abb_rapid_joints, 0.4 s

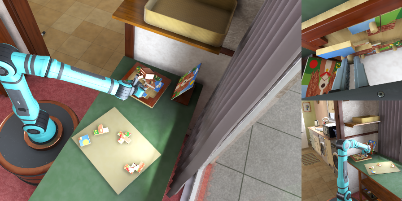R joints -9 1 115 57 40 -83, 723 223 85, 44 61 -65, -81 58 -1, 10. Camera 783 -594 1239, 0 54 -84, 99 13 8
MoveAbsJ [-8.7,0.9,115.1,56.8,40.0,-83.5], vmax, fine, tool0;
g_MoveTo 10.2;

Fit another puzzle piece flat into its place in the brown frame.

MoveAbsJ [-8.8,3.5,113.8,58.3,43.0,-88.4], vmax, fine, tool0;
g_MoveTo 0.0;
